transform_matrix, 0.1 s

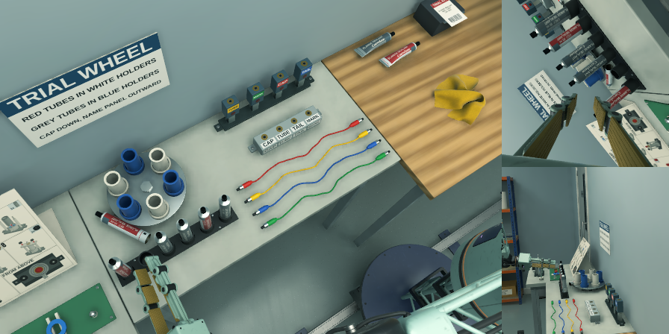R 515 839 1052, 99 -5 -16, -7 72 -69, 45. Base. Camera 263 751 2099, 31 -24 -92, -53 -85 4
matrix: -0.154 -0.074 0.985 0.515 -0.692 0.720 -0.054 0.839 -0.705 -0.690 -0.162 1.052; gripper: 0.045
base: 0.000 0.000 0.000

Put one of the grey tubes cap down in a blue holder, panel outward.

matrix: -0.171 0.156 0.973 0.500 -0.407 0.888 -0.214 0.833 -0.897 -0.432 -0.088 1.018
